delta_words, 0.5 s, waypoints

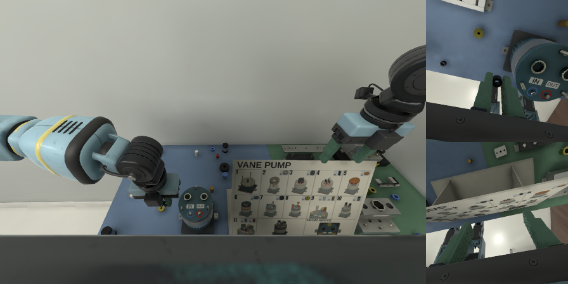R 325 303 240, 0 100 -1, 100 0 1, 76. L -143 452 189, 0 100 0, 100 0 3, 14. Base. Head 0 46. Camera 623, 0 72 70, 100 0 0

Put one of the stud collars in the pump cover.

R right 0 tipaway 0 L right 80 up 28 away 56 tipaway 0 close 14 B500500500
